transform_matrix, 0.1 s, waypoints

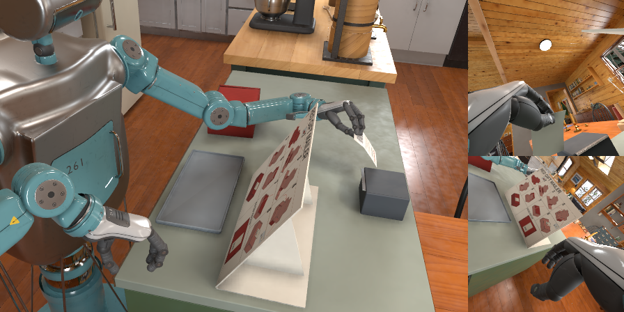R 389 -189 174, 0 0 -100, 77 64 0, 46, tips 15 16 124, 21 77 125, 4 77 125. L 662 475 158, 72 -56 -41, -52 -5 -85, 0, tips 16 -43 124, 20 -53 125, 4 -53 125. Base. Camera 725 -587 739, -31 77 -56, 92 39 4
right matrix: -0.642 0.767 0.003 0.389 0.767 0.642 -0.003 -0.189 -0.004 0.000 -1.000 0.174; gripper: 0.046; thumb: 0.015 0.016 0.124; index: 0.021 0.077 0.125; middle: 0.004 0.077 0.125
left matrix: -0.453 -0.525 0.721 0.662 -0.830 -0.047 -0.556 0.475 0.326 -0.850 -0.414 0.158; gripper: 0.000; thumb: 0.016 -0.043 0.124; index: 0.020 -0.053 0.125; middle: 0.004 -0.053 0.125
base: 0.000 0.000 0.000

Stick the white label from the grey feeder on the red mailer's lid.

right matrix: -0.639 0.769 0.006 0.389 0.769 0.639 -0.003 -0.188 -0.006 0.002 -1.000 0.174; thumb: 0.015 0.017 0.124
left matrix: -0.461 -0.504 0.731 0.652 -0.830 -0.047 -0.556 0.499 0.314 -0.863 -0.396 0.175; thumb: 0.017 -0.054 0.120; index: 0.020 -0.045 0.122; middle: 0.005 -0.048 0.123
base: 0.000 -0.001 0.000
